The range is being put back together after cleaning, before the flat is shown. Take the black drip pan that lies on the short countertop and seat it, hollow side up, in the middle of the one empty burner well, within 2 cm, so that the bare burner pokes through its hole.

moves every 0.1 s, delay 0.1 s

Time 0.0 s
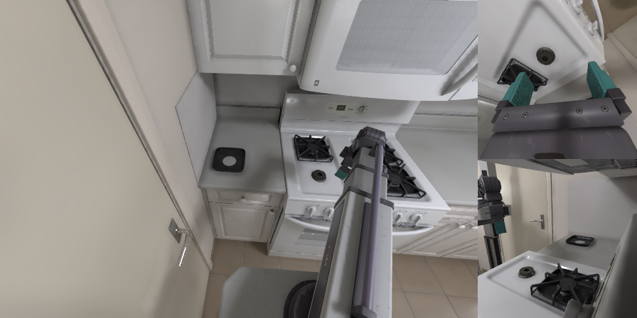C547 R614654371499599511434508425094e602606344

hold
R500502500
R500507500e500507500
R500514500e500514500
R500521500e500520500
R500527500e500523501
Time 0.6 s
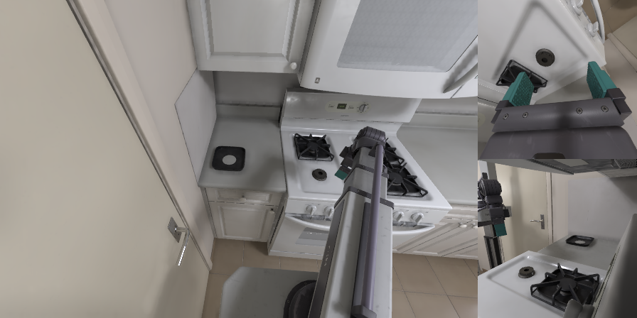C547 R614654371499599511434508425094e602605344

R500531500e500524501
R500530500e500524501
R500530500e500523501
R500529500e500523500
R500530500e500524500
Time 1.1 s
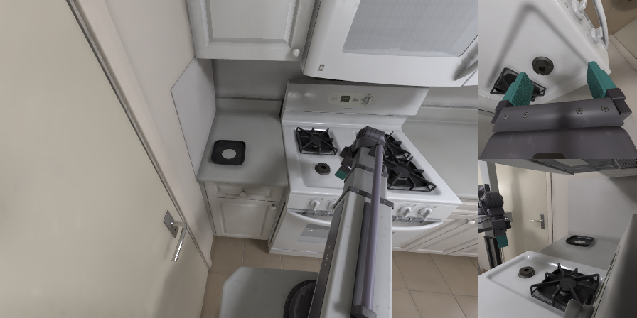C547 R614654371499599510434507425094e602604344

R500531500e500524500
R500530500e500524500
R500530500e500524500
R500529500e500524500
R500525500e500524499
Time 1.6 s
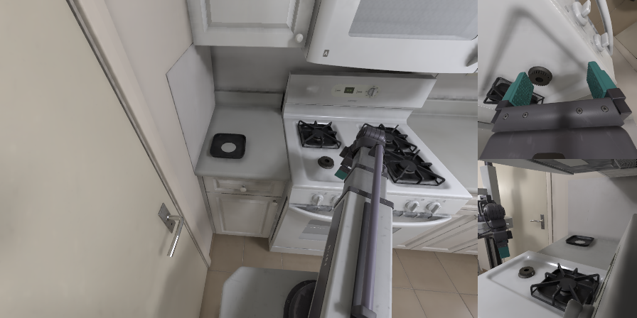C547 R614654371499599510434507425094e602604344

R500518500e500518499
hold
hold
hold
R492500504501495499460
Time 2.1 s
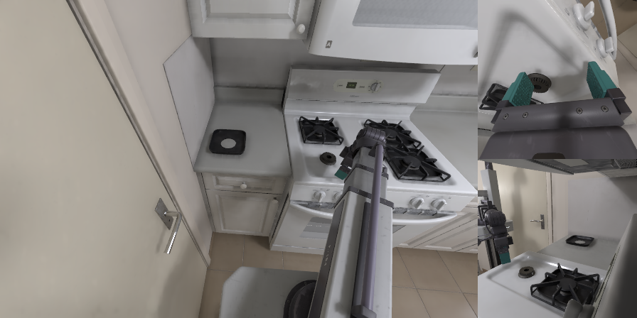C547 R614654371499599511434508425094e602606344

R484500509502490498460
R475499514503486496460
R469499517504483496500
R466499518505481496500
R466499518505481496460
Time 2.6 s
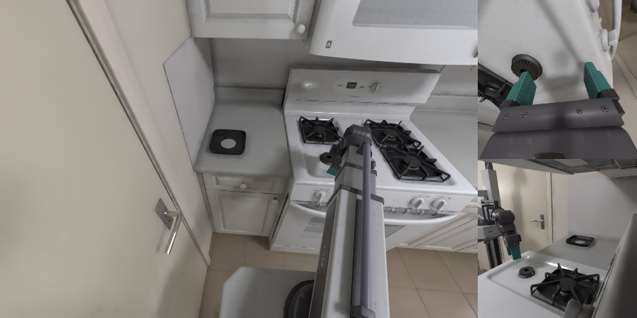C547 R604654377502599515452514413080e594606347

R467498518504481495460
R467498518504481495462
R466498518505481496500
R466498518505481496500
R467498518504481496500
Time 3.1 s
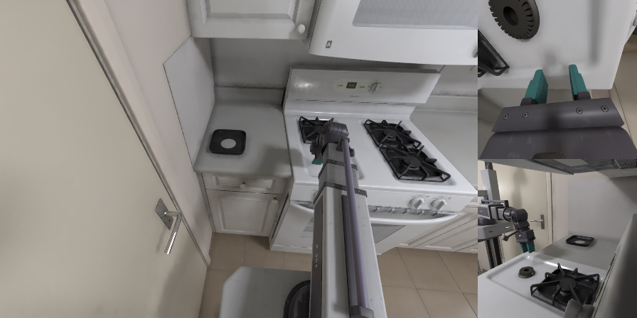C547 R587653386503597524485524404035e579606351

R466498518504480495500
R466498518505481496500
R466498518505481496500
R466498518504481496500
R466498518504481495500
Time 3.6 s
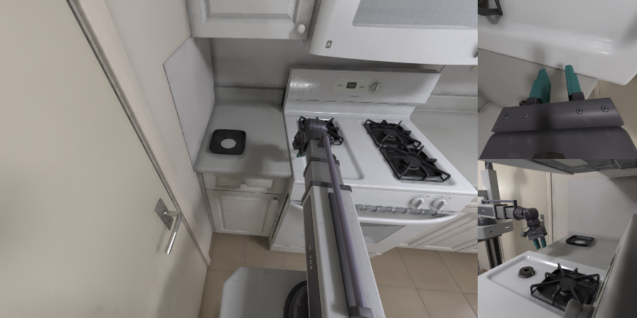C547 R569652396502595532520531407028e565605355

R466497518505481496500
R466497518505481496500
R466497517504481496500
R466497518504481495500
R465497518504480496500
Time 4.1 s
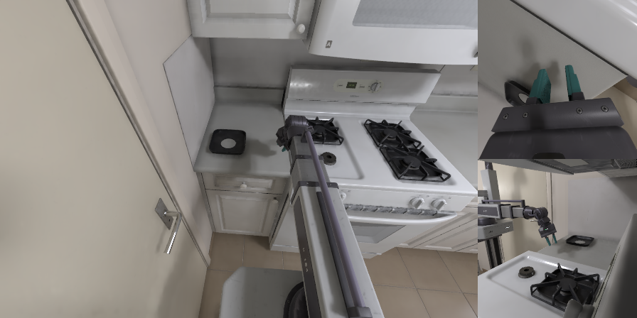C547 R552651405498592539552534422028e553606360

R466497518505481496500
R466497517505481496500
R466497517504481496500
R465497518504481496500
R465497518504481495500
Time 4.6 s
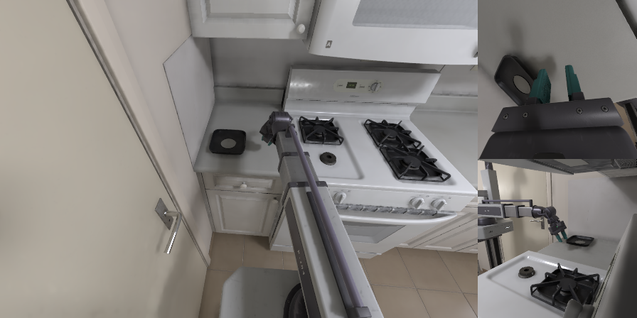C547 R534649414491590544578534447028e541606367

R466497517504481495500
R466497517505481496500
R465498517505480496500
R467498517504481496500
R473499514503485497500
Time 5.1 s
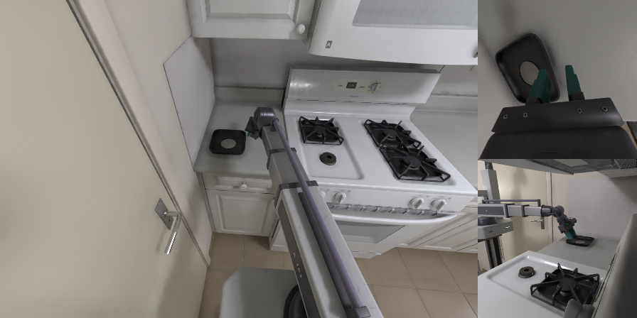C547 R517648423483587546593529479028e529605375

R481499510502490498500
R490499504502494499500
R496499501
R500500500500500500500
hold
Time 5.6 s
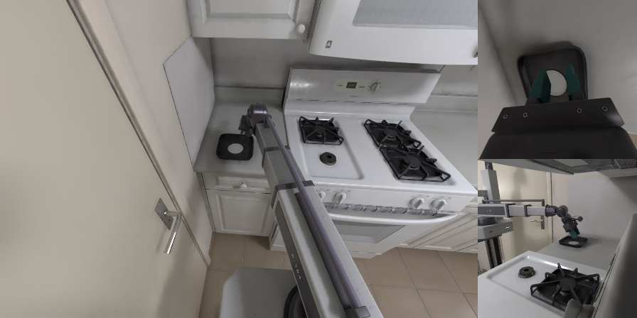C547 R510648426480586546596527492028e524606379

hold
R511500489
R522500479
R524499475
R518500481
R511500490
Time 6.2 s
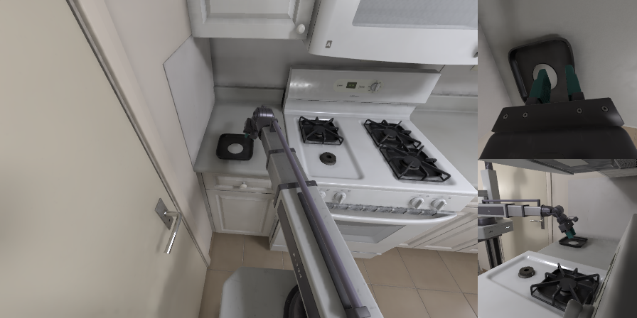C547 R516648420480586546596527492028e529606373

hold
hold
hold
R500502500
R500509500e499509500
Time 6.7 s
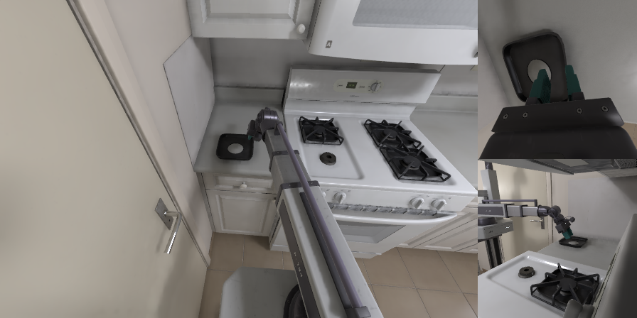C547 R519648417480586546596527492028e532606370

R500518500e499517500
R500525500e499523501
R500528500e499524501
R500527500e499524501
R500523500e500523499
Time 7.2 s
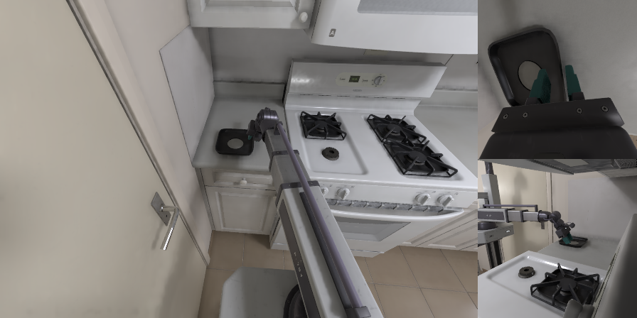C547 R519648417480587545596526492028e532604370

R500515500e500516498
hold
hold
hold
hold
R500500500500500500472
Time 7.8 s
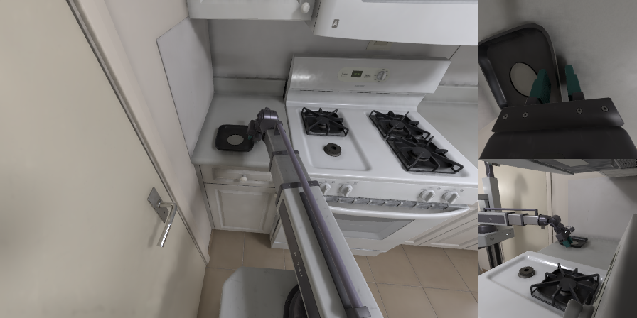C547 R519648417480587546596527492028e532606370

hold
hold
hold
hold
hold
hold
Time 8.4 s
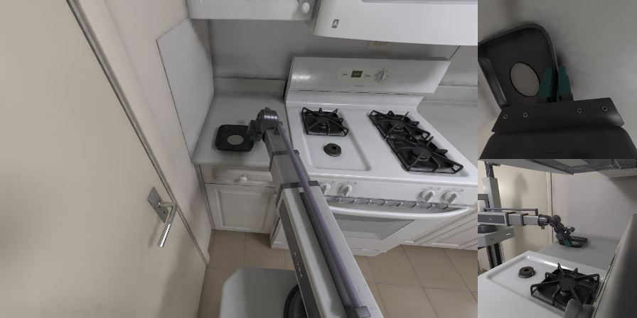C547 R519648417480587546596527492004e532606370

hold
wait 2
R500498500
R500491500e500491499
R500482500e500483499
R500475500e500477499
